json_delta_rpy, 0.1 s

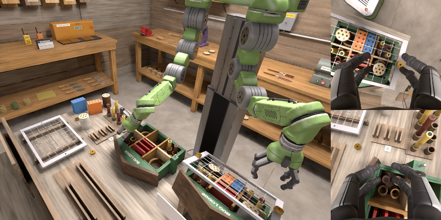R 584 -41 911, 25 -44 -86, -87 -50 0, 24, tips 18 -20 147, 18 20 147, -18 20 147, -18 -20 146. L 289 541 1061, 0 0 -100, -54 84 0, 70, tips 19 43 147, 18 -43 147, -18 -43 147, -18 43 147. Base. Camera 823 662 1581, -46 -67 -57, -85 52 7

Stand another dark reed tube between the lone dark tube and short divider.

{"right": {"position": {"x": 0.3, "y": -0.9, "z": 8.0}}}
